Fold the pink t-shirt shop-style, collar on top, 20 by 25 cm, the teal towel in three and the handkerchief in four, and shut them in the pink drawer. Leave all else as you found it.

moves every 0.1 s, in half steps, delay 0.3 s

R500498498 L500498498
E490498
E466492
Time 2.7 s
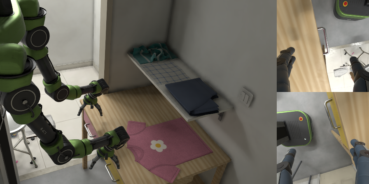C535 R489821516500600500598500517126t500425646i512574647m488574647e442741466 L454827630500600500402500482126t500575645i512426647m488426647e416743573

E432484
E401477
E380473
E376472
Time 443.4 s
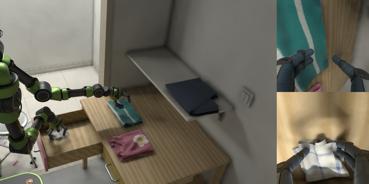C535 R401872617503600502412503454065t500458646i512540647m488540646e378799524 L512820655561577518576437517044t500531645i512470647m488470647e382780617

R506502499t500495499i500509499m500509499
R506502499t500495500i500508499m500509499
R506502499501500498500t500494500i500508499m500509499
R504500501i500506499
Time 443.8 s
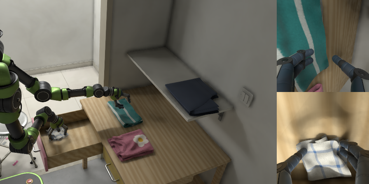C535 R402871618503600502411503454080t500453646i512550647m488549647e378799524 L512820655561577518576437517044t500531645i512470647m488470647e382780617

R504500501t500497500
Ri500501500m500501500
Rt500501500i500498501m500500501
R500500500t500505500i500493501m500494501
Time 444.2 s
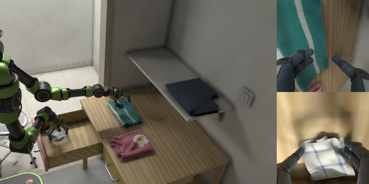C535 R403872618504600502412504454096t500446646i512559646m488559646e378799525 L512820655561577518576437517044t500531645i512470647m488470647e382780617

Rt500508501i500490502m500490502
Rt500509500i500490501m500489501
Rt500506500
hold
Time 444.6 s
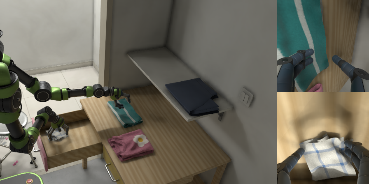C535 R403872618504600502412504454093t500448646i512557646m488559646e378799525 L512820655561577518576437517044t500531645i512470647m488470647e382780617

Rt500502500i500496500m500495500
Rt500501500
hold
Ri500497500m500497500
R497502498501502498500
R494502495
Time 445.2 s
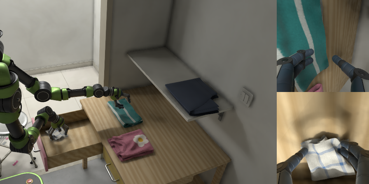C535 R403871618503600502412504454077t500456646i512549647m488550646e378799525 L512820655561577518576437517044t500531645i512470647m488470647e382780617

R488502493501502498500
R486502492501504498500m500498500
R484502491
R483502489501504498500
R483502489500504500500
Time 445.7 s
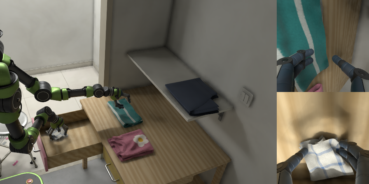C535 R402871618504600502411504455074t500456646i512546646m488547646e378799525 L512820655561577518576437517044t500531645i512470647m488470647e382780617

R483502489500504500500t500496500i500504501m500503501
R483502489500504500500t500491500i500507501m500507501
R483502489500504497500t500490499i500508500m500507500
R486502489500506497500t500494500
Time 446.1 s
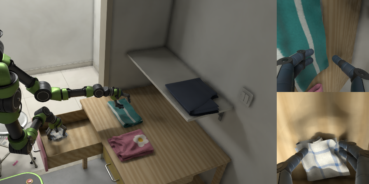C535 R399872616504600502410504457073t500456646i512545646m488546646e377799523 L512820655561577518576437517044t500531645i512470647m488470647e382780617

R487502490501506498500m500504500
R489502491501506498500
R489502491i500502500m500502500
R490502493501504498500t500502500i500498500m500498500
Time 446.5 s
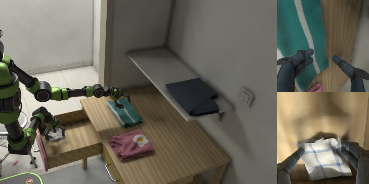C535 R397871615504600502409505460088t500446646i512552647m488552646e376799522 L512820655561577518576437517044t500531645i512470647m488470647e382780617

R494500495501504498500t500506500i500495500m500495500
R495496496501504496500t500511500i500491500m500491500
R495488496502502494500t500516499i500487500m500487500
R494480495503500492500t500513499i500488500m500488500
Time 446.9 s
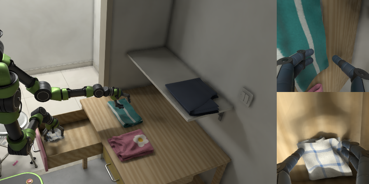C535 R395871614505600502408505462088t500447646i512552646m488551646e376799521 L512820655561577518576437517044t500531645i512470647m488470647e382780617

R492476497503500492500t500494500i500504500m500504500
R492476497503500492500t500492500i500505500m500506500
R494474498504498491500t500492500m500506500
R494474498503494490500t500500499i500499500m500499500
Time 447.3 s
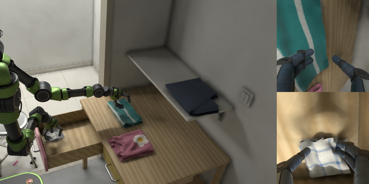C535 R394869613508600504407509463060t500462645i512539646m488539646e376800520 L512820655561577518576437517044t500531645i512470647m488470647e382780617

R496472499504494488500t500502500
R497474498504494488500
R497474498506494489500t500509500i500493500m500494500
R498476496504494491500t500501500i500499500m500499500
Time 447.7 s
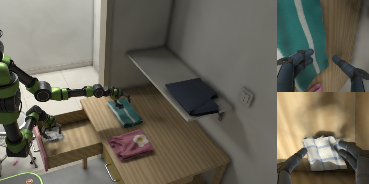C535 R394864613514599506409515462073t500454645i512545647m488545647e375800518 L512820655561577518576437517044t500531645i512470647m488470647e382780617

R500478497503496492500t500509499i500493499m500493499
R500484497502496494500t500500501i500498500m500498500
Rt500506500i500495500m500496500
R498496499t500498500i500501500m500501500
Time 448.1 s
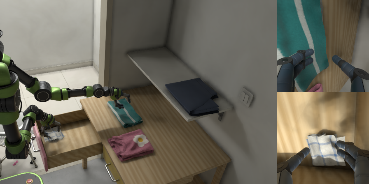C535 R393860613520598510411522459065t500459645i512541647m488541647e375800515 L512820655561577518576437517044t500531645i512470647m488470647e382780617

Rt500498500i500501500
Rm500501500
hold
R502500497501498498500t500501500i500499500m500499500
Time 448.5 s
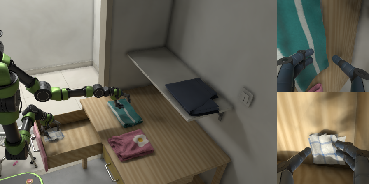C535 R394858613522597510412524458059t500462645i512538646m488538646e375801514 L512820655561577518576437517044t500531645i512470647m488470647e382780617

R507504490500494497500t500501500
R511508486498490496500
R512508484499486494500
R512508484499486494500
R513510483499484494500
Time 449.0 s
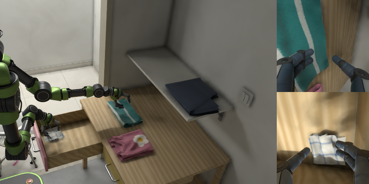C535 R394859613522597511413525457061t500461646i512538646m488539646e375801513 L512820655561577518576437517044t500531645i512470647m488470647e382780617

R515510484499484494500
R515512484498482493500
R513512487498482493500
R511512489498480493500
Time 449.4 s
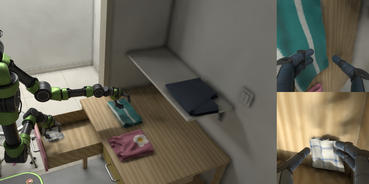C535 R397860610524596512418527449060t500461646i512538646m488538646e376801509 L512820655561577518576437517044t500531645i512470647m488470647e382780617

R510510490499480494500
R509510494500480493500
R508510496499478492500
R504512498499478492500
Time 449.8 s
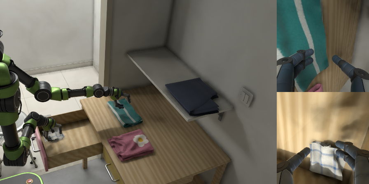C535 R399863607527596513426529439060t500461646i512538646m488538646e376801504 L512820655561577518576437517044t500531645i512470647m488470647e382780617

R504512501498480493500
R503512502498486496500
R504512505500492497500
R502512507
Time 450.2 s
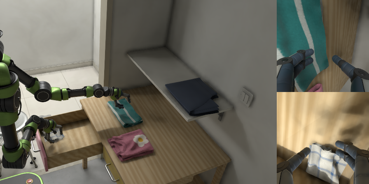C535 R401865607529594516436532430060t500461646i512538646m488538646e376801501 L512820655561577518576437517044t500531645i512470647m488470647e382780617

R502510507
R502508507
R504504508
R507502510
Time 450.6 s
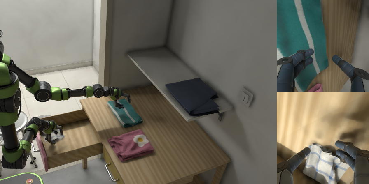C535 R402867608530594517442532426060t500461646i512538646m488538646e376801501 L512820655561577518576437517044t500531645i512470647m488470647e382780617

R509500512
R510500513
R510500513
R509498512
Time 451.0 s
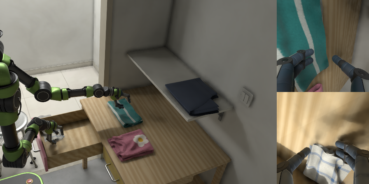C535 R403868609530594518442533426060t500461646i512538646m488538646e376801503 L512820655561577518576437517044t500531645i512470647m488470647e382780617

R507498508
hold
R502502501
hold
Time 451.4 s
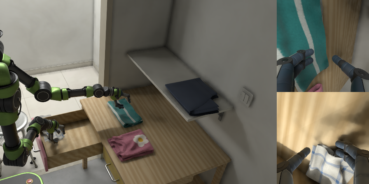C535 R405869612530594517442532426060t500461646i512538646m488538646e376801505 L512820655561577518576437517044t500531645i512470647m488470647e382780617

R498502499
R498504499
hold
Rm500500501
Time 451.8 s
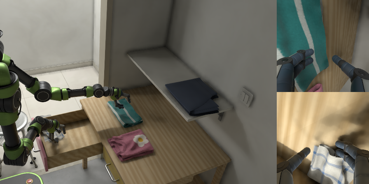C535 R405869613530594518442533426060t500461646i512538646m488538646e376801506 L512820655561577518576437517044t500531645i512470647m488470647e382780617

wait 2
Rm500501501
hold
R497504498
R494504495500500500500
R489504494
R488502493m500503501
R486502492499500502500m500505501
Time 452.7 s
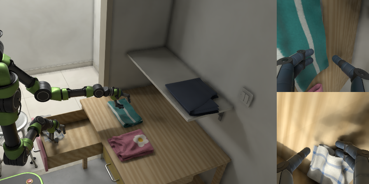C535 R405869613530594517442532425059t500461646i512538646m488537646e376801506 L512820655561577518576437517044t500531645i512470647m488470647e382780617

R484502491m500506501
R484502491497500500500m500507501
R484502491497502500500
R484502491m500508501
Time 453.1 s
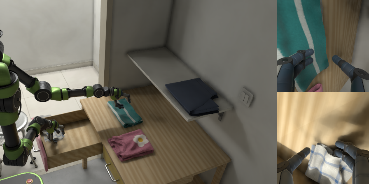C535 R404869612529594517442532425058t500461646i512538646m488534647e376801505 L512820655561577518576437517044t500531645i512470647m488470647e382780617

R483502489499500502500m500509501
R483502489499500502500
R484504491m500509500
R484504491497500500500m500509500
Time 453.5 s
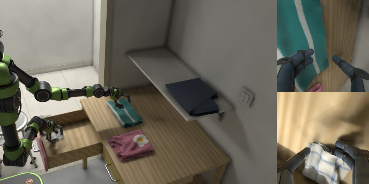C535 R401869610529595515441530425058t500461646i512538646m488535647e376801505 L512820655561577518576437517044t500531645i512470647m488470647e382780617

R487504490
R487504490499500502500
R489504491m500509501
hold
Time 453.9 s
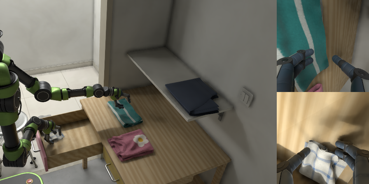C535 R398869609528595515441529425059t500461646i512538646m488537646e376801504 L512820655561577518576437517044t500531645i512470647m488470647e382780617

hold
hold
R498498496500502503500
R498492496502504504500t500499500i500501500m500510501
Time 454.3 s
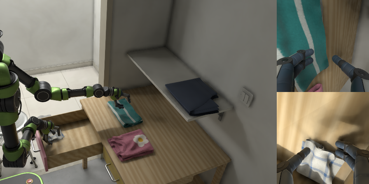C535 R397869608527595514440528425060t500461646i512538646m488537646e376801503 L512820655561577518576437517044t500531645i512470647m488470647e382780617

R501486496504506505500
R501482498505508506500m500504500
R500480500505508506500m500495499
R500482500505508506500m500493499
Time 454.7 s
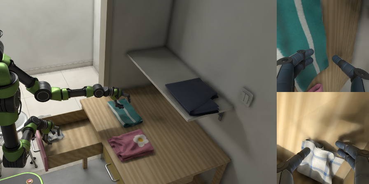C535 R396868607525596514439527426063t500461646i512538646m488544647e376801502 L512820655561577518576437517044t500531645i512470647m488470647e382780617

R500484500505508506500m500493499
R500488500507510508500t500499500i500501500m500497500
R496492502504512508500
R492494507502514507500
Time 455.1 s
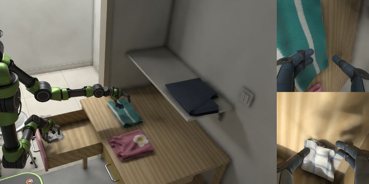C535 R397865607522596516434527430063t500460646i512538646m488541647e376801501 L512820655561577518576437517044t500531645i512470647m488470647e382780617

R488494516499514504500
R483496525498516503500i500501500
R480498533496518505500
R478498536496518505500
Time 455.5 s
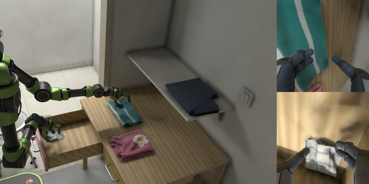C535 R396864608519597517428525436063t500460646i512539646m488540647e376801502 L512820655561577518576437517044t500531645i512470647m488470647e382780617

R479500531496518505500
R482500527496518505500
R487502517498516503500
R491506511499512502500
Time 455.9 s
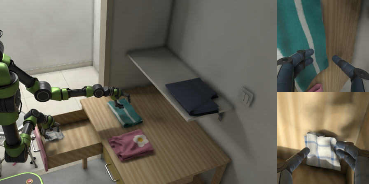C535 R393864614518598513420522444063t500460646i512540646m488540647e375801510 L512820655561577518576437517044t500531645i512470647m488470647e382780617

R494514505500508500500
R496522502500506500500
R496524502500506500500
R497522500
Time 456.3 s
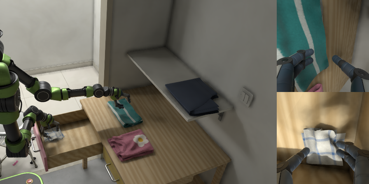C535 R390865617517598510415520451063t500460646i512540646m488540647e374800518 L512820655561577518576437517044t500531645i512470647m488470647e382780617

R497512500501504498500
R500504500504502495500
R503498500503502492500
R504498501504500491500
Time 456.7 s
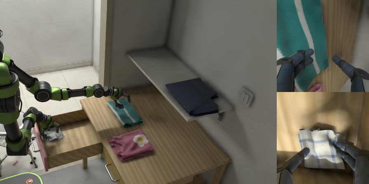C535 R390869618517598509413520454063t500460646i512540646m488540647e374800520 L512820655561577518576437517044t500531645i512470647m488470647e382780617

R506496502504500491500
R508496503504500491500
R509496504504500491500
R511496506504500491500
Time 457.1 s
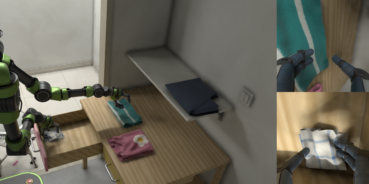C535 R391869618522597511414525455063t500460646i512540646m488540647e374799521 L512820655561577518576437517044t500531645i512470647m488470647e382780617

R514496505504500491500
R514496505505500494500
R515496507505500494500
R515498507503500492500
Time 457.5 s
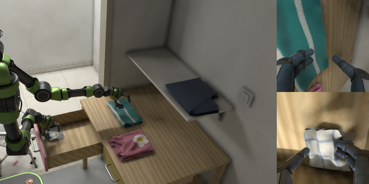C535 R393868619527595514416530456063t500460646i512540646m488540647e374799521 L512820655561577518576437517044t500531645i512470647m488470647e382780617

R515498507503500492500
R511498506503500492500
R508496503
R502498501501500498500
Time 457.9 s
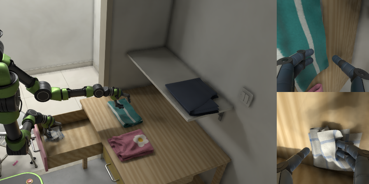C535 R396868621531594516417535457063t500460646i512540646m488540647e374799521 L512820655561577518576437517044t500531645i512470647m488470647e382780617

R500498500
hold
hold
R495500496499500502500
R489500494498500503500
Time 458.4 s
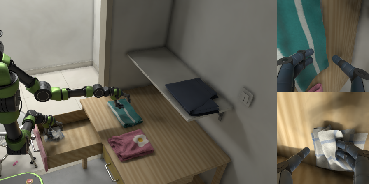C535 R397868622533593517418538457063t500460646i512540646m488540647e374799522 L512820655561577518576437517044t500531645i512470647m488470647e382780617

R486500492498500506500
R484498491498500506500
R486498489497500508500
R484498491497500508500
R486498492497500508500
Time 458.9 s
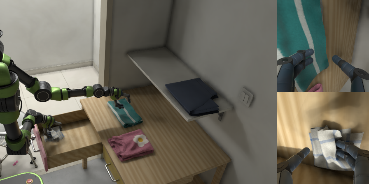C535 R395868621531594516417535457063t500460646i512540646m488540647e374799521 L512820655561577518576437517044t500531645i512470647m488470647e382780617

R487498490497500508500
R490496493496500509500
R495494494494498508500t500501500i500499500
R499490494494494505500m500499500
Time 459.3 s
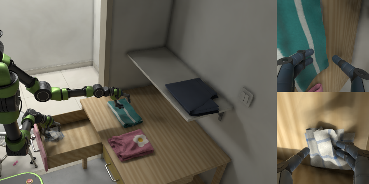C535 R393868619527595514415530456063t500460646i512540646m488540647e374800520 L512820655561577518576437517044t500531645i512470647m488470647e382780617

R502484494494488501500
R506476489495484496500t500504500i500497500m500497500
R511468483496480495500t500502500
R515464477495478494500t500504500i500497500m500497500
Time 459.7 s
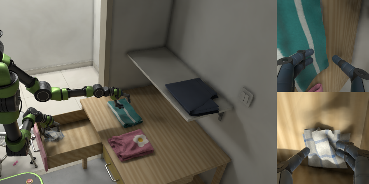C535 R392867618522597511415525453062t500460646i512539646m488539647e374800520 L512820655561577518576437517044t500531645i512470647m488470647e382780617

R517466475495478494500t500501500
R517474478494480495500i500499500m500499500
R517482481494480495500t500501500
R518492483494482495500t500500499i500499500m500499500
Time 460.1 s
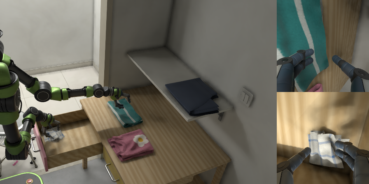C535 R394861615524596511423526442056t500463646i512536646m488537647e375801514 L512820655561577518576437517044t500531645i512470647m488470647e382780617

R517496488496484495500t500501500
R519502489496486495500t500504500i500497500m500497500
R520502493495488496500t500501500i500498500m500498500
R522506494495488496500t500503500i500497500m500497500
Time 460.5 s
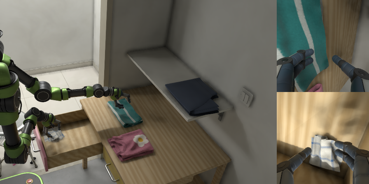C535 R398858612525596510431525432055t500464645i512536646m488536647e376801509 L512820655561577518576437517044t500531645i512470647m488470647e382780617

R522508497495488496500t500499500i500499500m500499500
R520510497497490498500
R518510499497490498500t500499500
R518512499497490498500
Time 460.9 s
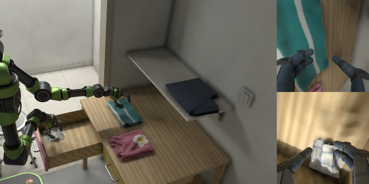C535 R402859611527596510438525426050t500466645i512533646m488534647e376801506 L512820655561577518576437517044t500531645i512470647m488470647e382780617

R517514501497492498500
R511510499
hold
hold
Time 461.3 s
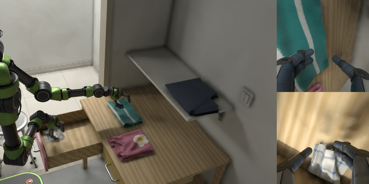C535 R405861611528596509443524421051t500466645i512533646m488533647e376801506 L512820655561577518576437517044t500531645i512470647m488470647e382780617

hold
R494498508503502500500t500501500m500499500
R491498516506506499500
R489496521506508499500t500504500i500497500m500497500
R489496524507510500500t500502500i500498500m500498500
